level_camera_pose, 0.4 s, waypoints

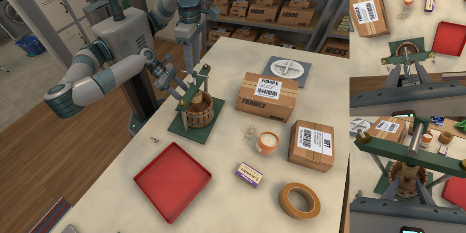R -28 597 575, 60 77 -22, -35 0 -94, 57. L 13 407 558, 0 100 0, -48 0 -88, 51. Base. Camera 731, -11 78 61, 99 14 0
R493649394560577478465500406057 L503602390500600500452500412051 B500500500

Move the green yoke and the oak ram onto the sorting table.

R504664390560576478465500406057 L503617390500600500452500412051
